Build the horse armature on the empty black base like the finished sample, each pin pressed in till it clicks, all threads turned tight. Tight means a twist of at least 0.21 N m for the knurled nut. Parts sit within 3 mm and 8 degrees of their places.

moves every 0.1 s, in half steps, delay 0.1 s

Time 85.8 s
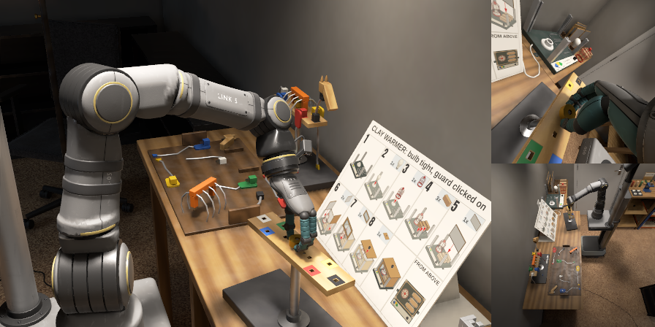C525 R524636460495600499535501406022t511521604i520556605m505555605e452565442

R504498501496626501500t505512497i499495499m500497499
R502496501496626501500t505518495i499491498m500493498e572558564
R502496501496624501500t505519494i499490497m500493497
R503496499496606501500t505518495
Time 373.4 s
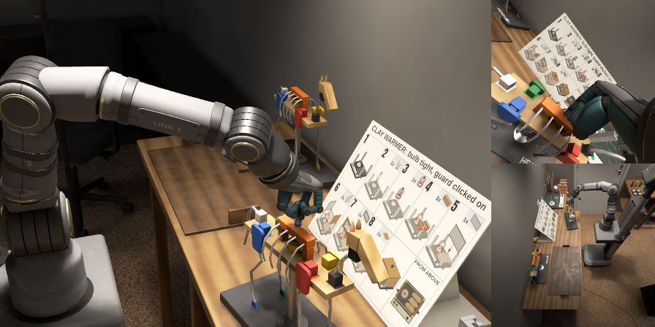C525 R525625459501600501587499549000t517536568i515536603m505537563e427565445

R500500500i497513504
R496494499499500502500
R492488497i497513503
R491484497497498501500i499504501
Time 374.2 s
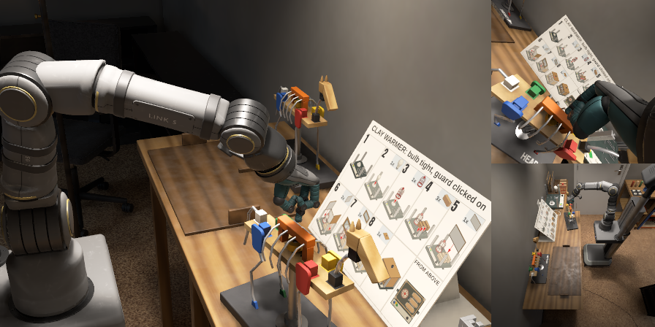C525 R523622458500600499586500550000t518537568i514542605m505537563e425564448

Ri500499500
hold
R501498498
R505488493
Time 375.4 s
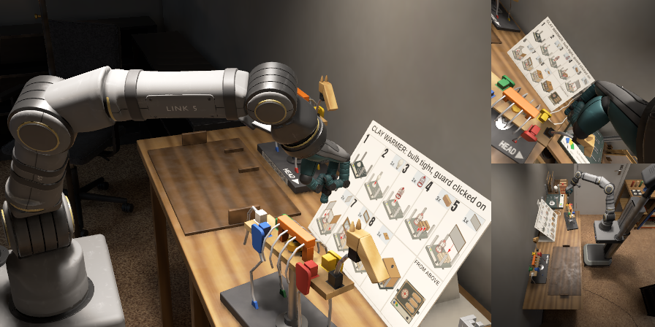C525 R533603441500600501587500550000t518537568i514540605m505537563e434569437

R552492415500502500500
R542512432
R530520453
R516518474
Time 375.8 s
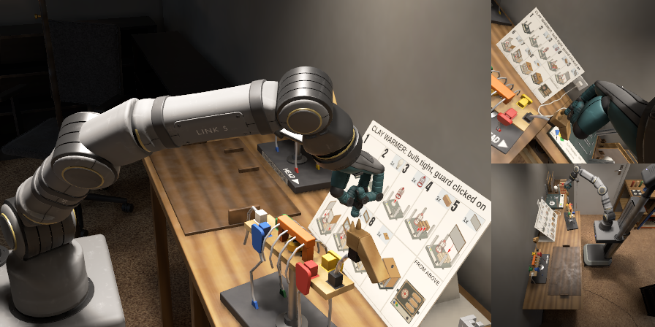C525 R542602427500600501587500549000t518537568i514540605m505537563e449580431

hold
hold
hold
hold
R504508501
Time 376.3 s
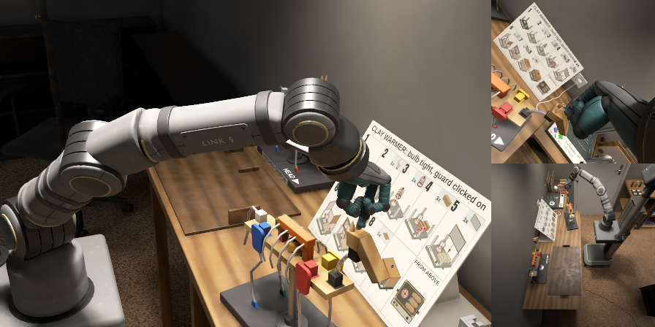C525 R543604425500600501587500549000t518537568i514540605m505537563e451583430

R506518502497498501500
R506520502
R504514501
R502506501
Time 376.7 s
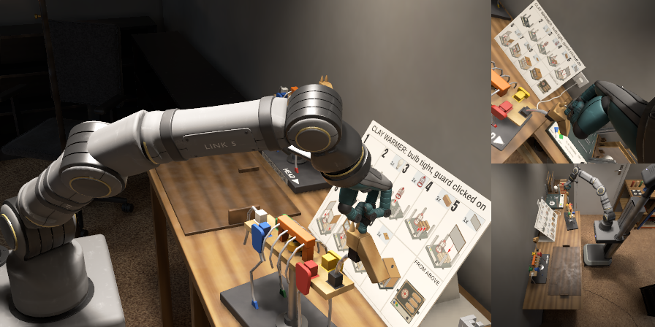C525 R544606425500600500587501550000t518537568i514540605m505537563e451583430

R501504498
hold
R503508499
R504512499
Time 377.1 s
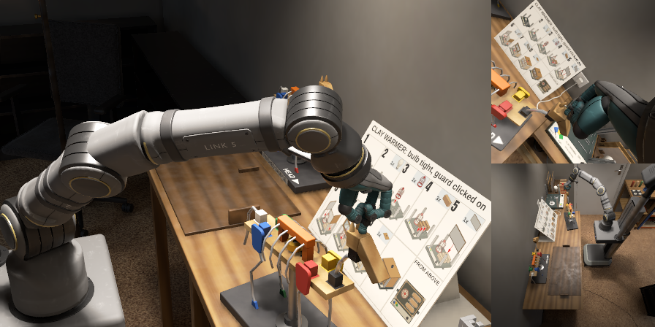C525 R544606425500600500587500550000t518537568i515540604m505537563e451583430

R506520500
R506532502i500502501
R506542502
R505542504
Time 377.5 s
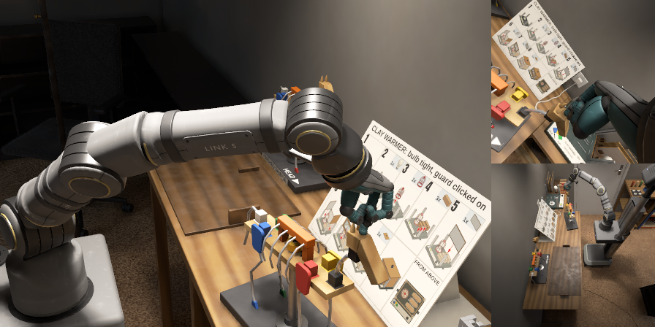C525 R545607425501600500587499550000t518537567i515537603m505537563e451583430

R503540503i499503501
R499524502
R506502502500500500500
R506502502i499505502
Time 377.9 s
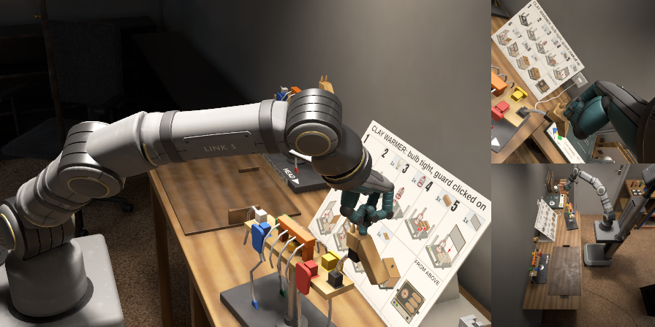C525 R545607425501600500587499550000t517537567i515537603m505537563e451583430

hold
Ri499506502
Ri499508503
R502500501
R500494500499500502500i499509503
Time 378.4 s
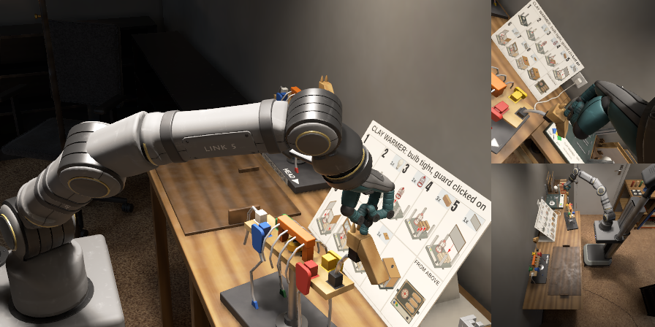C525 R545607425502600500587498550000t517537568i515537603m505537563e451583430

R496488499501500504500
R494484498i499506502
R492484499i500498499
R494488500499500502500i500495499
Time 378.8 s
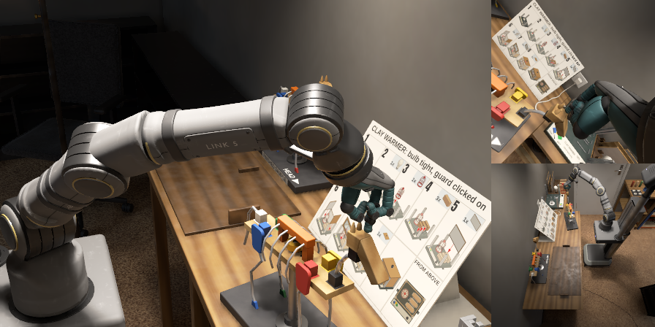C525 R544605425500600500587500550000t518537568i514545606m505537563e452584430

R498494499
hold
hold
hold
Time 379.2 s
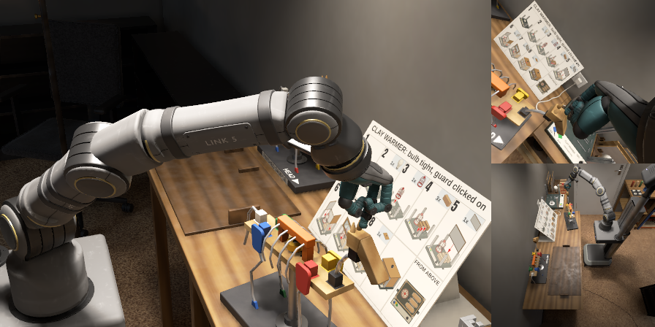C525 R544604425499600500587501550000t518537568i514540605m505537563e453584431

R499492502
R498484506497498501500
R491476514493496502500
R484470522486494503500
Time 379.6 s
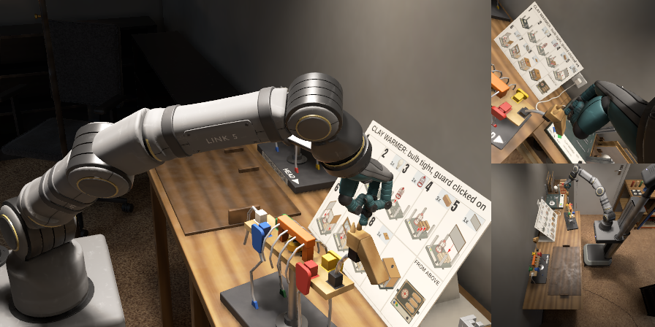C525 R543602425499600499586501550000t518537568i514541605m505537563e453584431

R471464534477492504500
R462460546470490506500
R452460557465488509500
R447460559462486510500
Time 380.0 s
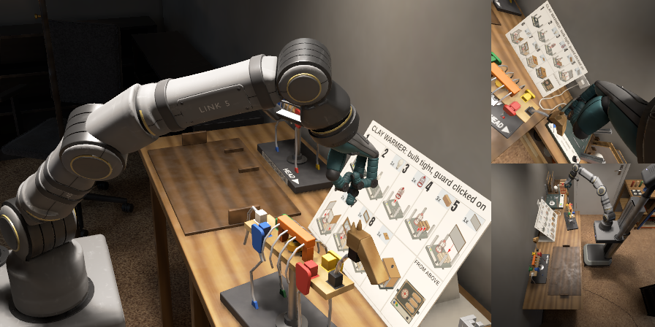C525 R538596431497599485584511554000t518537568i514541605m505537563e450579435

R440456555461488507500
R432448546463490502500
R423436532469494497500
R415430518475498493500
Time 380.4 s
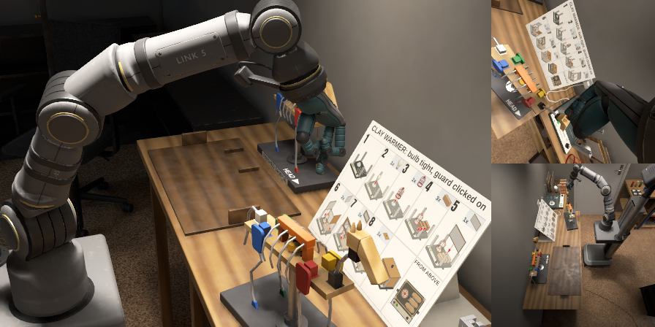C525 R527588439496593462580526555000t518537568i514541605m505537563e441570444

R411430498485502488500
R413438481497504486500
R424458464511506487500
R439484452523508489500
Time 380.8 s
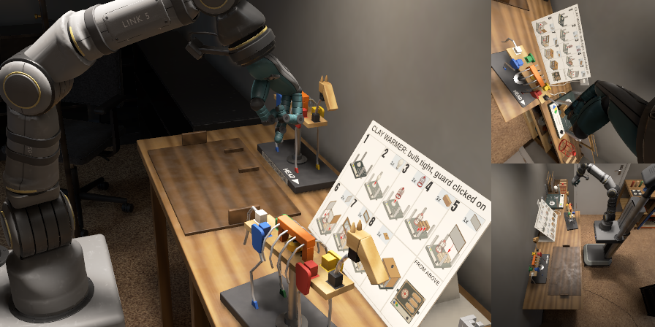C525 R512576438502589455582524552000t518537568i514541605m505537563e425563456

R460516445532508493500
R477542445537508497500
R498568448542508502500
R508582454542506507500
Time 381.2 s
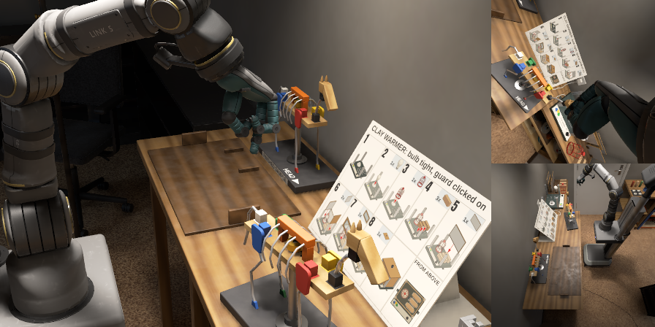C525 R505579430505596473585510551000t518537568i514541605m505537563e419562461

R514582460538504507500
R513572469532504505500
R510552478524504504500
R507534486516502504500
